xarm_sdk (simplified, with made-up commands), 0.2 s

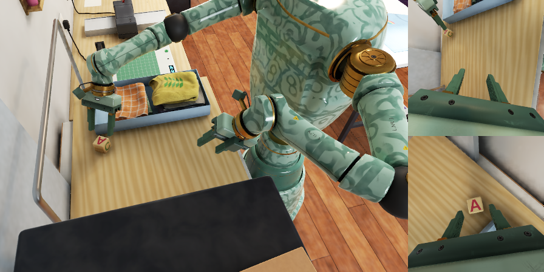R 682 -106 74, 32 34 -88, 72 -69 0, 58. L 424 163 169, 46 -41 -79, -76 28 -59, 50. Base. Camera 649 605 795, -27 -58 -76, -91 41 1
right.set_servo_cartesian([682.4, -105.9, 73.8, -179.9, -28.1, 46.2])
right.set_gripper_position(449)
left.set_servo_cartesian([423.6, 163.2, 168.6, -143.1, -10.4, -117.8])
left.set_gripper_position(389)
base.move(0.0, 0.0, 0.0)

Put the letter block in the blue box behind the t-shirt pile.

right.set_servo_cartesian([685.1, -100.7, 59.6, -180.1, -28.2, 46.2])
left.set_servo_cartesian([423.7, 163.6, 168.4, -143.1, -10.4, -117.8])
base.move(0.2, 0.0, 0.0)
